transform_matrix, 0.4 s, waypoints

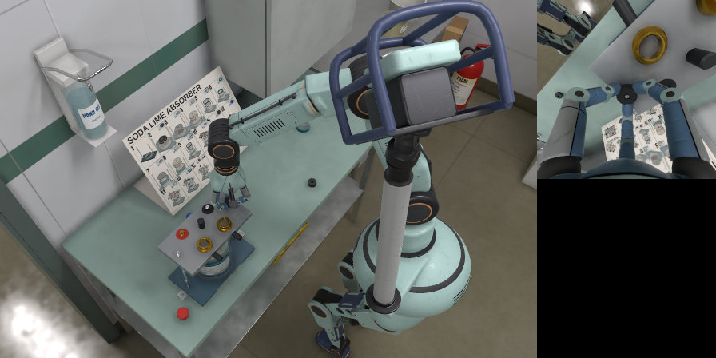R 354 276 225, 0 0 -100, 93 36 0, 22, tips 0 -18 145, 17 9 146, -16 12 145. Base. Camera -167 767 1283, 37 -47 -80, -78 -62 0
matrix: -0.360 0.933 0.001 0.354 0.933 0.360 0.005 0.276 0.004 0.003 -1.000 0.225; gripper: 0.022; thumb: 0.000 -0.018 0.145; index: 0.017 0.009 0.146; middle: -0.016 0.012 0.145
base: 0.000 0.000 0.000

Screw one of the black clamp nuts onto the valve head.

matrix: 0.498 0.867 0.006 0.355 0.867 -0.499 0.002 0.275 0.005 0.004 -1.000 0.225; gripper: 0.023; thumb: 0.000 0.011 0.125; index: -0.022 -0.011 0.113; middle: 0.019 -0.013 0.114
